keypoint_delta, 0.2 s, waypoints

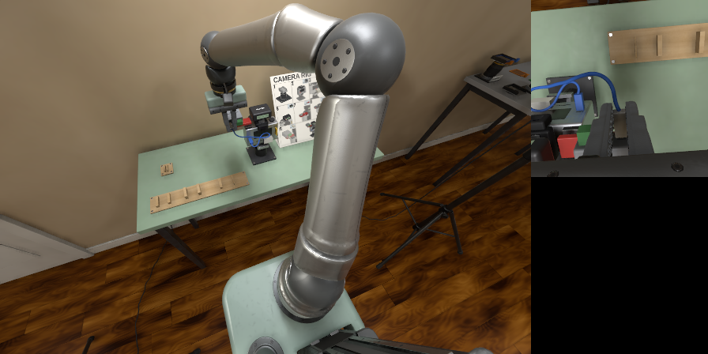R -112 424 518, 2 100 -3, -94 0 -35, 12. Base. Camera 665, 0 81 59, 100 0 0

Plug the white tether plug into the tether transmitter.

R498501507494500501503500504 B500500500
